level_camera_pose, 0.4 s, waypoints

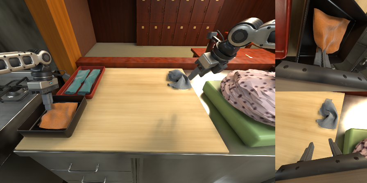R 253 267 426, -18 90 40, 92 0 40, 50. L -387 378 346, -1 91 -42, 9 -42 -90, 3. Base. Head 0 40. Camera 416, 0 64 77, 100 0 0
R563567357482590540592500540050 L403595337499591458509458410003 B500500500 E500500

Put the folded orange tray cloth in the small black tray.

L403595337500590457506458410003
